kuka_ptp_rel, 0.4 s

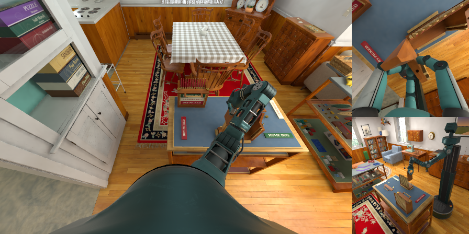R joints 41 49 74 38 -99 123, 554 -319 1168, 8 -7 -99, -87 -48 -4, 9, tips 0 -8 149, 20 12 154, -6 4 149. Torso joints 840. Base. Camera 104 0 1726, 59 1 -81, 1 -100 0

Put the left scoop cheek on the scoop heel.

PTP_REL {A1 0.01, A2 -3.21, A3 -3.59, A4 -0.47, A5 5.40, A6 -4.16}
GRIP(0.5)
